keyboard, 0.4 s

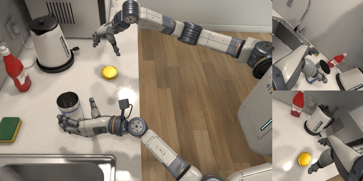R -103 565 687, -1 100 -1, -88 0 48, 96, tips 15 -12 123, 21 106 124, 4 106 125, -13 107 122, -28 104 102. L -174 574 379, -64 21 74, 76 1 65, 96, tips 15 12 123, 21 -106 124, 4 -106 125, -13 -107 122, -28 -104 102. Camera 725, 3 78 63, 100 -4 0

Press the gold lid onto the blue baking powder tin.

R> f33 L> f33
